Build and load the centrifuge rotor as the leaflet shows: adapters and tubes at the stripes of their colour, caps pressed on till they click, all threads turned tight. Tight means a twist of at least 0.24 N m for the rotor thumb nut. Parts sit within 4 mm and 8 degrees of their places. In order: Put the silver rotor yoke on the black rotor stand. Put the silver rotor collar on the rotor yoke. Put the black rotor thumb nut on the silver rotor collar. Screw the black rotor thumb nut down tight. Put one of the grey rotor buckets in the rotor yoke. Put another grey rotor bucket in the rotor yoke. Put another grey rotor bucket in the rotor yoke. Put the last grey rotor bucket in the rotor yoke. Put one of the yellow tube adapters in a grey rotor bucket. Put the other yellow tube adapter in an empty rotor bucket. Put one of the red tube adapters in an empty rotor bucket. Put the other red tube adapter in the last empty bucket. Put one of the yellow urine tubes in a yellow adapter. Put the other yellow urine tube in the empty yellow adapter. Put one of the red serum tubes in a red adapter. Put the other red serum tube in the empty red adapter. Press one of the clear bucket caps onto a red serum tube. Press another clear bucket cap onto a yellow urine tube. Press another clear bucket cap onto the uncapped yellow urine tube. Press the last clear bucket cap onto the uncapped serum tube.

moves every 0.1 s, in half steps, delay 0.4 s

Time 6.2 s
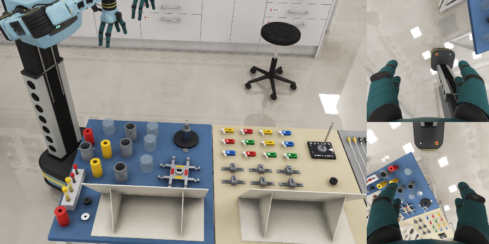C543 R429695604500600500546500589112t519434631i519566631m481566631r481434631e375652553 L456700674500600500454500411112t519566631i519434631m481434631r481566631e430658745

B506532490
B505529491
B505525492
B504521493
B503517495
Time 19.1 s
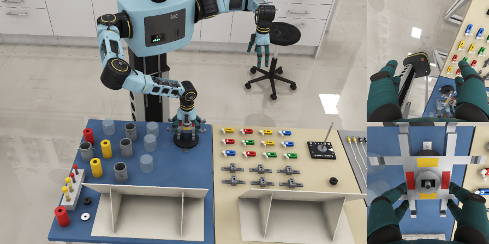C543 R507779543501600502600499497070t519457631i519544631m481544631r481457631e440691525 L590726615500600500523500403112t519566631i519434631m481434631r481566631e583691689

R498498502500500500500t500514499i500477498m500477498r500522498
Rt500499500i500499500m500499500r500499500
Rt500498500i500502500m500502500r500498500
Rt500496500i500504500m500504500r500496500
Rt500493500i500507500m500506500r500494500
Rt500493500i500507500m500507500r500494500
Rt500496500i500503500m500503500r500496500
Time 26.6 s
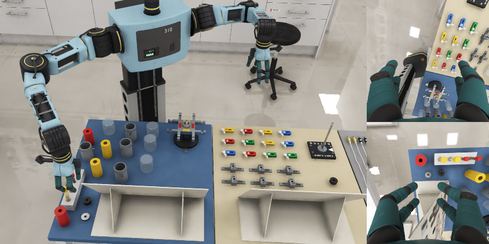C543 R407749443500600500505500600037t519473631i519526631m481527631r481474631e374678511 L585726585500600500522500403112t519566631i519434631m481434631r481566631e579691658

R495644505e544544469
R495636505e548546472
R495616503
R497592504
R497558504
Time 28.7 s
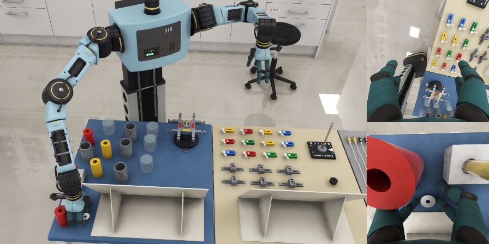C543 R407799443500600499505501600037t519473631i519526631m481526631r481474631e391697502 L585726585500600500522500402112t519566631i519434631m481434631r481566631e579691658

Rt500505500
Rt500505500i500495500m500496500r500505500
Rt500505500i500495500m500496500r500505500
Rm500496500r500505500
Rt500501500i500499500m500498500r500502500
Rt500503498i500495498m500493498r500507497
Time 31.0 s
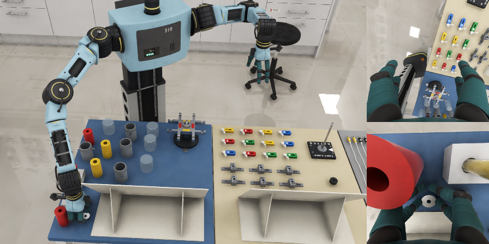C543 R407799444500600500504500600003t519489628i519508627m481523630r481481630e391697502 L585726585500600500522500403112t519566631i519434631m481434631r481566631e579691658

R499358504500480500500e442432526
R499342504500476500500e441438534
R499336504500472500500e448448531
R499334504502470500500e457458533
R505334507502468500500e466464529
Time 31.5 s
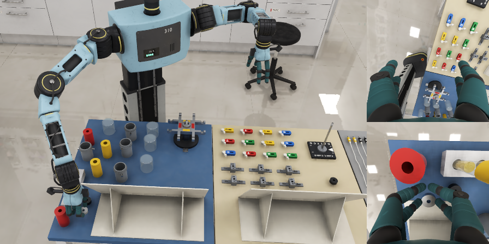C543 R407783443500600499498501600003t519489628i519508627m481522631r481481630e383687505 L585726584500600500522500403112t519566631i519434631m481434631r481566631e579691658

R512336514502466500500
R530348536502464500500
R550366560502462500500
R576400587502462500500
R593434604504460501500
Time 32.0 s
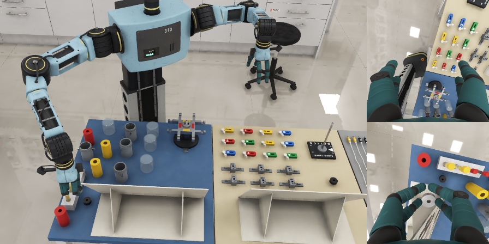C543 R408747444500600498475502597003t519489628i519508627m481522631r481481630e373678512 L585726584500600500522500403112t519566631i519434631m481434631r481566631e579691658

R605464616504460501500
R610484621504458501500
R612494624502458500500
R613498626502458500500e522484480
R613498626502458500500e532480469
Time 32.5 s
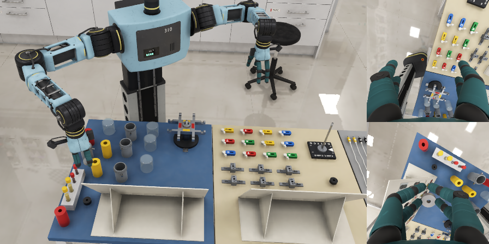C543 R422731460500600498453501588003t519489628i519508627m481522631r481481630e369676516 L585726584500600500522500403112t519566631i519434631m481434631r481566631e579691658

R613498626502458498500e548474460
R611500628504458499500e559468454
R611500628504458499500e577466447
R612500626502458498500
R612500626502458498500
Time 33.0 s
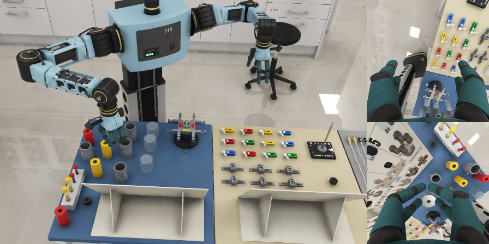C543 R445730484499600498430501571003t519489628i519508627m481522631r481481630e374674512 L585726584500600500522500402112t519566631i519434631m481434631r481566631e579691658

R612500626502458498500
R611500628502458498500e645468453
R611500628502460498500e657466465
R613500628502460498500e665472477
R611500628502462498500e672478494
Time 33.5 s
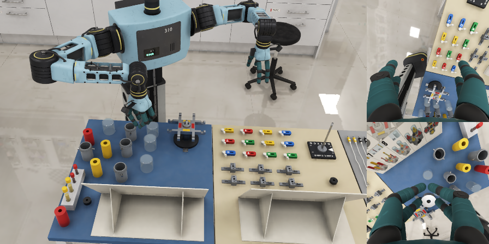C543 R470730510499600498411500546003t519489628i519508627m481522631r481481630e392667500 L585726584500600500522500402112t519566631i519434631m481434631r481566631e579691658

R612504626502462498500e673488509
R608520623502464498500e672502525
R603542618502466498500e662518535
R586576601502468498500e640540537
R565608579502470498500e615556537
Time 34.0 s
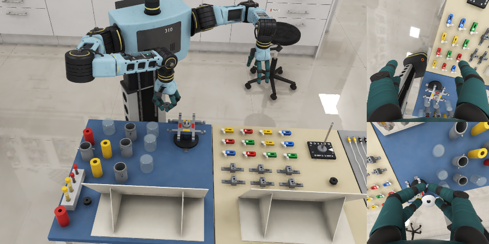C543 R490730532499600498403499523003t519489628i519508627m481522631r481481630e426661496 L586726585500600500522500402112t519566631i519434631m481434631r481566631e579691658

R539630552503472496500e581566527
R519636528501476496500
R506620513501480496500
R499598506501486496500
R497562504
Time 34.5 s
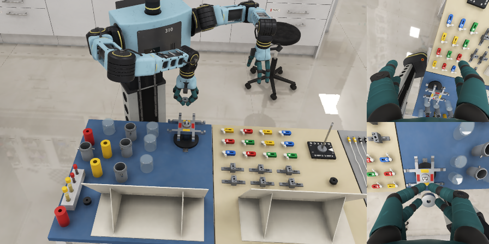C543 R507746551498600499400498501003t519489628i519508627m481522631r481481630e453668503 L586726585500600500522500402112t519566631i519434631m481434631r481566631e579691658

R498532502500496498500
hold
hold
R496500501
hold
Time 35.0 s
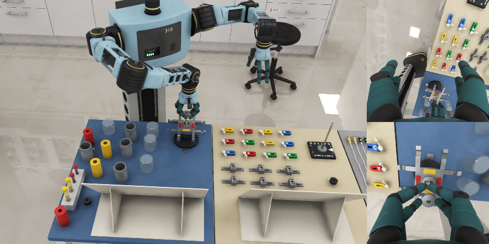C543 R508764552499600499400499492003t519489628i519508627m481522631r481481630e458678505 L586726585500600500522500403112t519566631i519434631m481434631r481566631e579691658

R497500495
R499502486
R498506475
R497508469500500502500
R497514471
R497520481
R497520493
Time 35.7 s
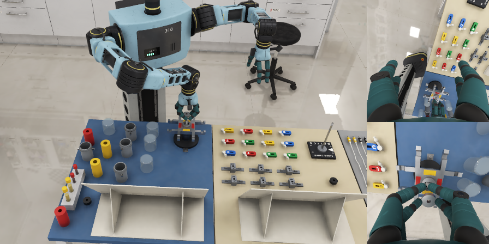C543 R508765551499600499400499491003t519489628i519508627m481522631r481481630e457678504 L586726585500600500522500403112t519566631i519434631m481434631r481566631e579691658

R498514500
hold
hold
hold
hold
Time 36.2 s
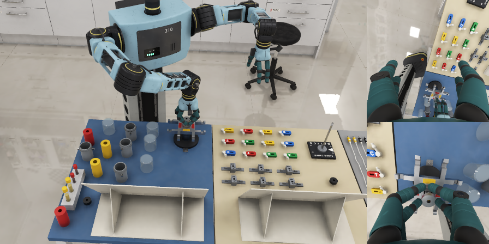C543 R508768547498600499400498491003t519489628i519508627m481522631r481480630e456680503 L586726584500600500522500403112t519566631i519434631m481434631r481566631e579691658

R498506500
R498514500
R498520500
R498522502502500498500
hold
R498508500
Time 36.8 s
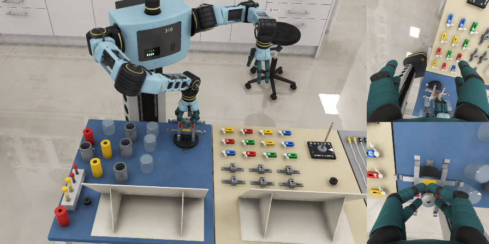C543 R508770547498600499400498491003t519489628i519508627m481522631r481481630e456681504 L586726585500600500522500402112t519566631i519434631m481434631r481566631e579691658

R498502500500500500500
hold
hold
hold
Rt500498501i500502501m500489497r500510497
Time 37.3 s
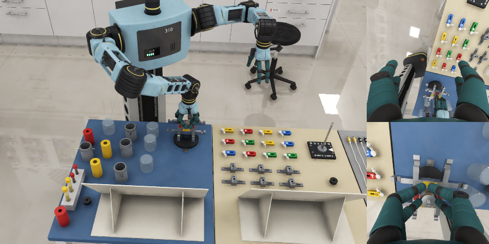C543 R509773547499600500400499491003t519489628i519508627m481522631r481481630e456683504 L586726585500600500522500402112t519566631i519434631m481434631r481566631e579691658

Rt500493502i500508503m500495499r500504499
Rt500487503i500516504m500501500r500496500
Rt500487502i500516503m500504500r500494500
Rr500494500
Rm500503500
Ri500503500
hold
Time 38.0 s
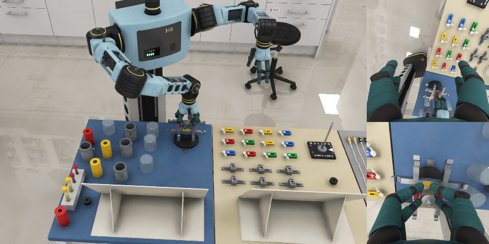C543 R509773547499600500400498491021t519480630i519517630m481523631r481478631e457683504 L586726585500600500522500403112t519566631i519434631m481434631r481566631e579691658

R496490501r500500501
R496476501
R498470500r500501500
hold
R498488502
hold
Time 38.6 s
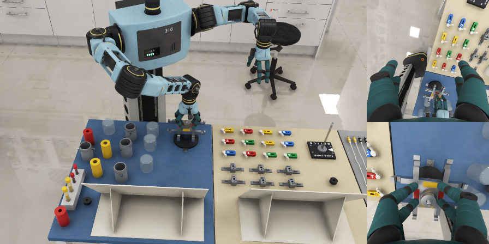C543 R509772547499600500400499491036t519474631i519526631m481526631r481473631e456682504 L586726585500600500522500402112t519566631i519434631m481434631r481566631e579691658

hold
hold
hold
hold
R496500499
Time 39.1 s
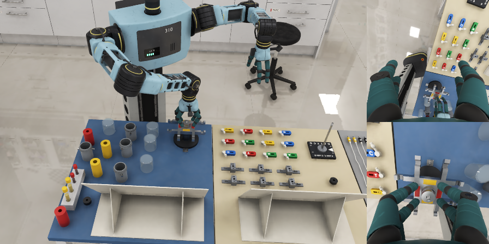C543 R508769547499600500400498491036t519474631i519526631m481526631r481474631e456681503 L586726585500600500522500403112t519566631i519434631m481434631r481566631e579691658

hold
hold
hold
R498500502e500506500
Re485538493
Re475566491
Re467584492
Re472582499
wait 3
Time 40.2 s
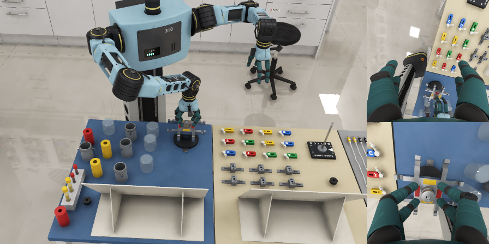C543 R508769547498600500400498491036t519474631i519526631m481526631r481474631e453688502 L586726585500600500522500402112t519566631i519434631m481434631r481566631e579691658

hold
hold
R496478489500510500500t500503500i500497500m500497500r500503500
R493458472500524500500t500504500i500496500m500496500r500504500
R486440441500544500500t500504500i500496500m500496500r500504500
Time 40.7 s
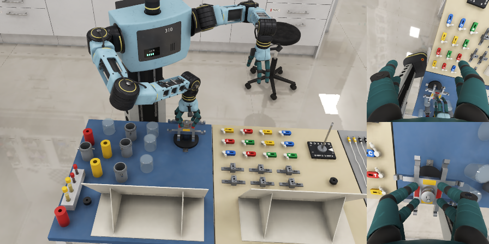C543 R508769547498600500400498491036t519474631i519526631m481526631r481474631e450695502 L586726585500600500522500403112t519566631i519434631m481434631r481566631e579691658

R479436411500560500500t500503499i500495499m500495499r500505499
R471446381500578500500t500512496i500482494m500482494r500518494
R464462361500590500500t500503500i500495499m500494499r500506499
R459478352498598500500t500509497i500486495m500486495r500514495
R457490352498602500500t500494502i500508503m500508503r500491503
R460496359498604500500
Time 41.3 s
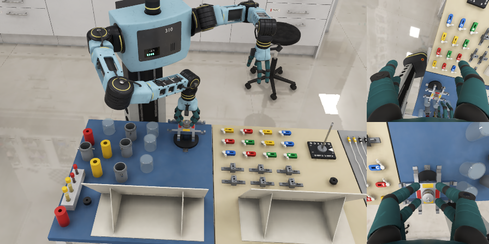C543 R507760537499600500401499516026t519479630i519521630m481521630r481480630e441691497 L586726585500600500522500402112t519566631i519434631m481434631r481566631e579691658

R462500363500604500500
R463500367500604500500t500497501
R460500371498604502500
R455500376498604502500e464494500
R448498383498604502500i500501500
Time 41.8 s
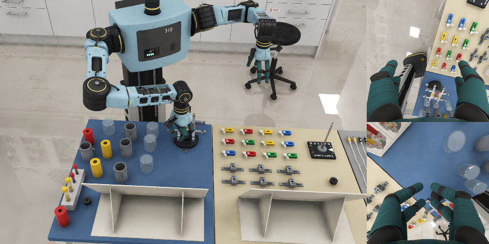C543 R499756505499600501439499579023t519480630i519518630m481519630r481481631e424689494 L586726585500600500522500403112t519566631i519434631m481434631r481566631e579691658

R436498395498604500500
R421498409498604500500
R403500428498604500500
R392500446498604500500
R384500467498604500500e409490520
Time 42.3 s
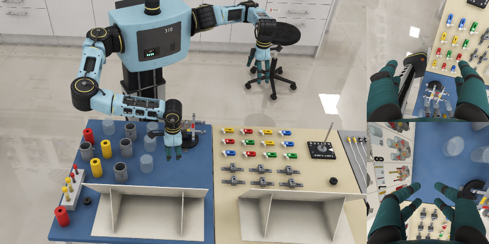C543 R491756483499600502501498600026t519479631i519520631m481521631r481479631e416689494 L586726584500600500522500403112t519566631i519434631m481434631r481566631e579691658

R380498480500604500500
R377498492500604502500
R374500500502606502500
R373500504500606502500
R373500506500604500500
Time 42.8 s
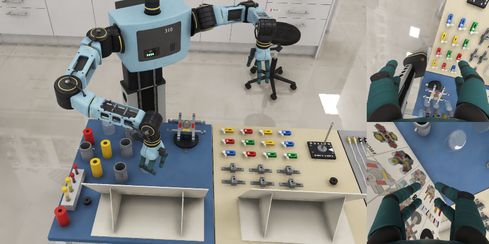C543 R469756469501600500572499569026t519479631i519521631m481521631r481479631e399688497 L585726584500600500522500403112t519566631i519434631m481434631r481566631e579691658

R371500505500604500500
R369498503502604500500
R365500504502604500500
R363504504502604500500
R362518500502604502500
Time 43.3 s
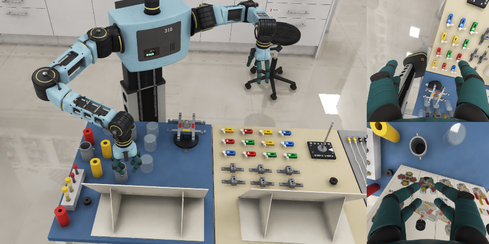C543 R447756469501600499599499510026t519479631i519521631m481521631r481479631e379686507 L585726584500600500522500403112t519566631i519434631m481434631r481566631e579691658

R367538492502604502500
R391566483500598502500
R421590476500590502500
R456598474500576502500
R482594474500562500500
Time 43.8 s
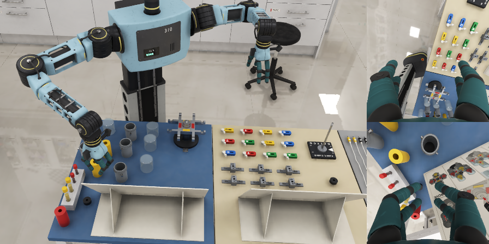C543 R420758469501600500581499441026t519479631i519521631m481521631r481479631e365683521 L585726585500600500522500403112t519566631i519434631m481434631r481566631e579691658

R498586475498550500500
R508580477498544500500
R512574480498538502500e537526464
R513568482498532502500e539524464
R510546488498522500500
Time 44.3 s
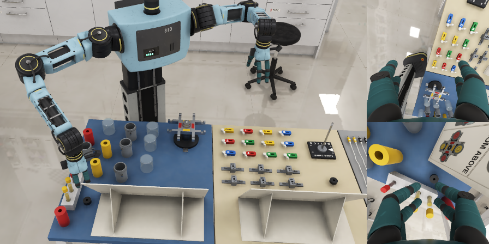C543 R407775464500600501536501407026t519479631i519521631m481521631r481479631e367686518 L585726584500600500522500402112t519566631i519434631m481434631r481566631e579691658

R507526493
hold
hold
R500498502
hold
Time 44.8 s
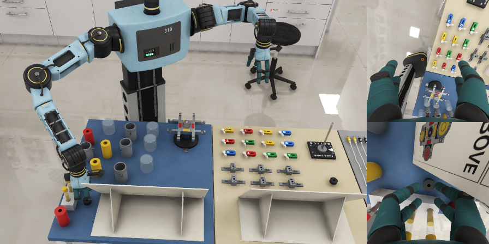C543 R409789460500600501513501401026t519479631i519521631m481521631r481479631e373691513 L585726584500600500522500403112t519566631i519434631m481434631r481566631e579691658

hold
hold
R502498502
hold
hold
hold
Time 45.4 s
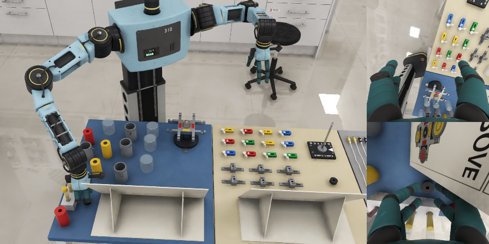C543 R409789460500600500512500401026t519479631i519521631m481521631r481479631e374691513 L585726584500600500522500402112t519566631i519434631m481434631r481566631e579691658

R500512502
R498526502
R498538502
R498542502
R500538502
R500532502
R500520502
R500510502
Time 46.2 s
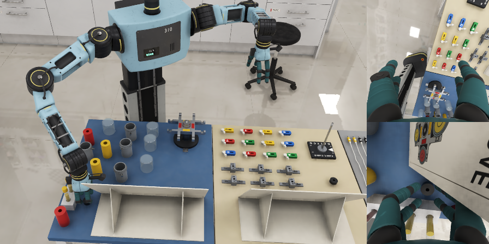C543 R409794460500600500512500401026t519479631i519521631m481521631r481479631e376693511 L585726584500600500522500403112t519566631i519434631m481434631r481566631e579691658

hold
hold
hold
Rt500504500i500495500m500495500r500505500
hold
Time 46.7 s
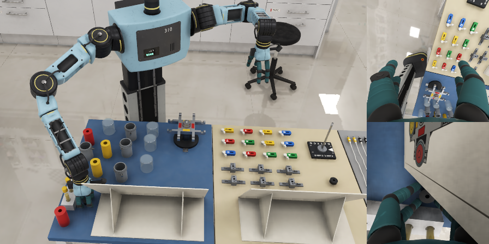C543 R409798460500600500512500401026t519479631i519521631m481521631r481479631e377695510 L585726584500600500522500402112t519566631i519434631m481434631r481566631e579691658

Rt500504500
Rt500504500i500495500m500495500r500505500
Rt500504500i500496500m500495500r500505500
Rt500504500i500496500r500505500
Rt500504500i500495500m500495500r500505500
Rt500505500m500499500r500505500
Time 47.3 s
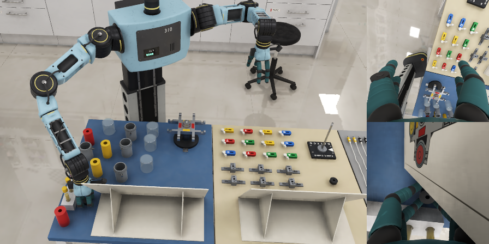C543 R409799460500600500512500401018t519483631i519516631m481516631r481484631e377695510 L585726584500600500522500403112t519566631i519434631m481434631r481566631e579691658

Rt500499500i500498500r500500499
Rt500504498i500493497m500492497r500507497
Rt500508496i500486493m500485493r500514493
Ri500487494r500514494
hold
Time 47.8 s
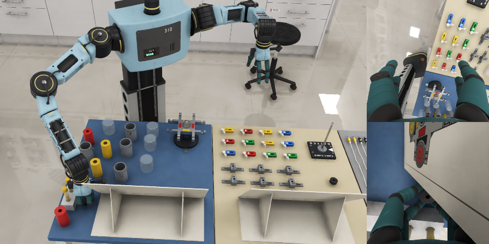C543 R409798460500600500512500401008t519488631i519512631m481513631r481489632e377695510 L585726584500600500522500402112t519566631i519434631m481434631r481566631e579691658

R500494502m500491496r500509496
R500488502m500492497r500510496
R500474502
R498460502
R498444502
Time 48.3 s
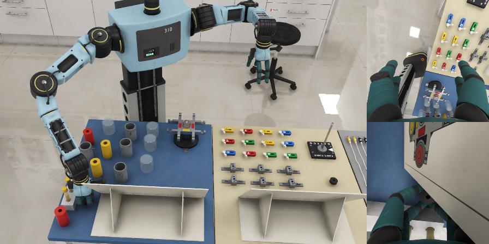C543 R409798460500600500512500401000t519492629i519508630m481506629r481492630e377695510 L585726584500600500522500402112t519566631i519434631m481434631r481566631e579691658

R500432502
R500422502t499505498i500489495m500490495r500512494
R500416502t499506497i500487494m500488494r500514493
R500414502t499507497i500485493m500486493r500515492
R502414502
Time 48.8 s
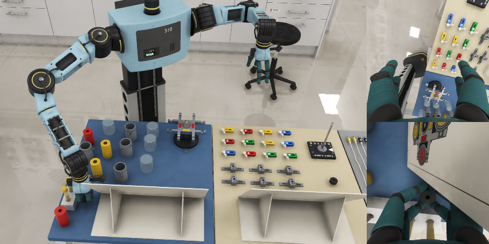C543 R409792460500600500512500401000t519492629i519508630m481507629r481492630e374692512 L585726584500600500522500403112t519566631i519434631m481434631r481566631e579691658

R506418503
R511422506
R523424510
R536426515
R563426523
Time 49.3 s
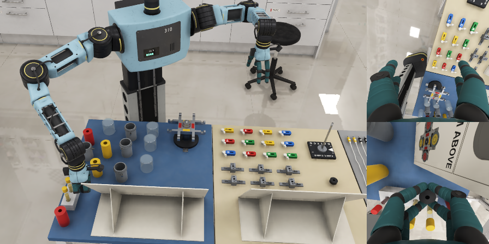C543 R410775460500600499512499401000t519492629i519507629m481506629r481493630e369686517 L585726584500600500522500403112t519566631i519434631m481434631r481566631e579691658

R591432535502496502500
R620450546500480502500
R639470553500462500500e545502451
R648486557500446500500
R652492560502434500500
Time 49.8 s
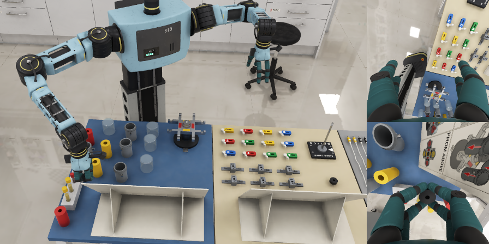C543 R417760463500600500512500401000t519492629i519507629m481506629r481493630e368684517 L585726584500600500522500403112t519566631i519434631m481434631r481566631e579691658

R652496560502424500500
R654498560500418498500
R654500560500414498500
R654500560500410498500e619512446
R653500562502408498500e628512454
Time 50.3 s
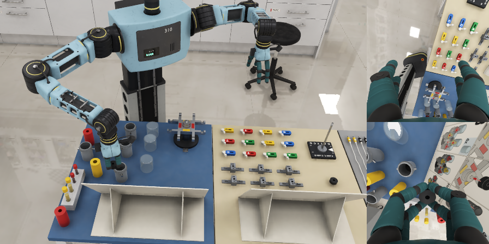C543 R448755474499600500547500411000t519492629i519507629m481506629r481493630e380686506 L585726584500600500522500402112t519566631i519434631m481434631r481566631e579691658

R654498560500406498500e635506463
R654498560500408498500e641508474
R652498560500410498500e649504486
R651500562500414498500
R650502559500418498500
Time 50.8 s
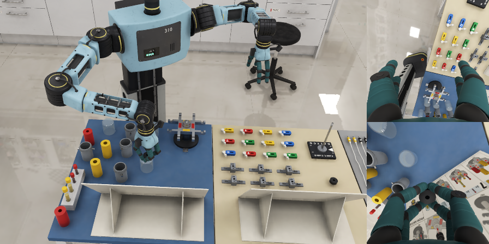C543 R476755485499600500586501450000t519492629i519507629m481506629r481493630e404688496 L585726584500600500522500402112t519566631i519434631m481434631r481566631e579691658

R644510556500426498500
R633520552500436498500
R602534541498450498500
R570542529499464496500
R536536515
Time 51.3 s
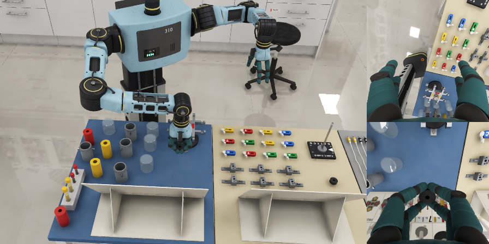C543 R507755497499600500600501508000t519492629i519507629m481506629r481493630e435690496 L586726585500600500522500402112t519566631i519434631m481434631r481566631e579691658

hold
hold
hold
hold
R498500500500500500500
